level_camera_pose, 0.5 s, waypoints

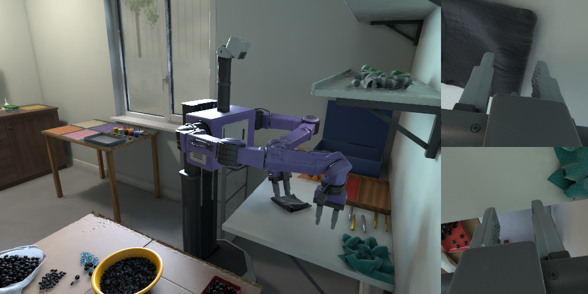R 371 539 782, 0 100 0, 87 0 -50, 39. L 291 596 1067, 18 96 -22, -89 6 -44, 45. Base. Camera 651, 1 33 94, 100 -2 0
R593635445500600500587500450039 L573649517518596478411506456045 B500500500

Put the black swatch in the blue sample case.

L573658516520595476411507455045
